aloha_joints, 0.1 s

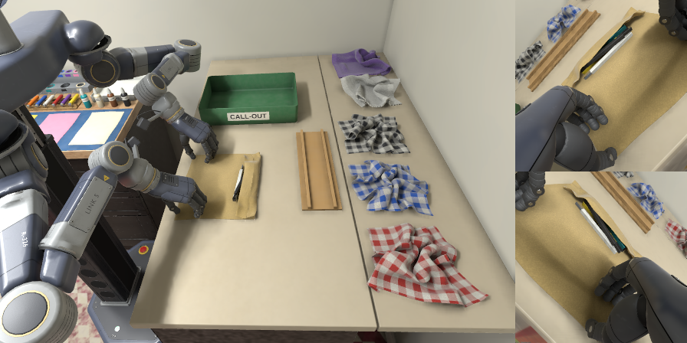R joints 56 72 -94 137 42 -85 65, 355 -122 15, -2 0 -100, 97 25 -2, 33, tips 15 23 124, 21 71 125, 4 71 125, -13 71 122, -27 73 109. L joints 41 75 -94 134 41 -88 76, 358 75 15, -1 0 -100, -96 26 1, 32, tips 15 -23 124, 21 -70 125, 4 -71 125, -13 -71 121, -28 -73 109. Torso joints 561. Base. Camera 602 -637 641, -7 71 -70, 100 4 -7
[0.715, 1.315, -1.646, 2.338, 0.714, -1.539, 1.324, 0.34, 0.015, -0.023, 0.124, 0.021, -0.070, 0.125, 0.004, -0.071, 0.125, -0.013, -0.071, 0.121, -0.028, -0.073, 0.109, 0.973, 1.262, -1.644, 2.399, 0.737, -1.480, 1.136, 0.34, 0.015, 0.023, 0.124, 0.021, 0.071, 0.125, 0.004, 0.071, 0.125, -0.013, 0.071, 0.122, -0.027, 0.073, 0.109, 0.561, 0.000, 0.000, 0.000]

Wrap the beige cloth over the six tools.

[0.717, 1.312, -1.654, 2.334, 0.713, -1.536, 1.321, 0.35, 0.015, -0.023, 0.124, 0.021, -0.071, 0.125, 0.004, -0.071, 0.125, -0.013, -0.071, 0.121, -0.028, -0.073, 0.109, 0.973, 1.261, -1.646, 2.396, 0.739, -1.480, 1.135, 0.33, 0.015, 0.027, 0.123, 0.021, 0.071, 0.126, 0.004, 0.071, 0.125, -0.013, 0.067, 0.122, -0.027, 0.069, 0.109, 0.560, 0.000, 0.000, 0.000]
